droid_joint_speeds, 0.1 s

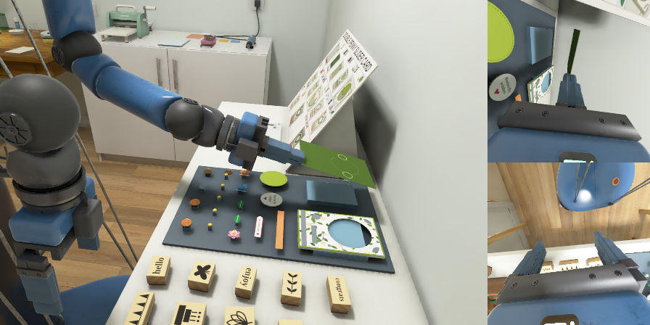R joints 0 -30 130 0 -105 0, 230 -216 869, -9 0 -100, 0 100 0, 94. L joints -31 -9 92 -71 -26 -14, 544 46 911, 96 -10 -25, 25 -1 97, 0. Torso joints 741. Base. Camera 461 -508 1226, -3 86 -52, 100 6 4

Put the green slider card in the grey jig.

[0.00, 0.00, 0.00, 0.00, 0.00, 0.00, 0.00, -0.55, -0.39, 0.75, 0.44, -0.57, -0.39, 1.00, 0.000, 0.000, 0.000, 0.00]
